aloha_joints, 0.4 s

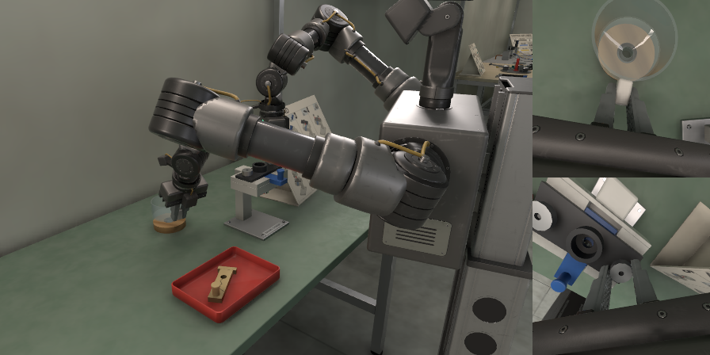R joints 127 12 -106 111 -69 31 -26, 444 -78 191, 0 0 -100, 59 -81 0, 27. L joints 110 18 -121 95 -46 -3 -41, 636 103 63, 39 -21 -90, -49 -87 0, 15. Torso joints 614. Camera 40 915 570, 36 -85 -38, -92 -39 0
[1.918, 0.317, -2.110, 1.662, -0.809, -0.051, -0.722, 0.14, 2.223, 0.214, -1.849, 1.945, -1.202, 0.547, -0.457, 0.24, 0.614]

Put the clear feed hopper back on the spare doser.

[1.917, 0.317, -2.110, 1.660, -0.808, -0.050, -0.723, 0.00, 2.216, 0.216, -1.843, 1.946, -1.208, 0.539, 0.490, 0.14, 0.613]
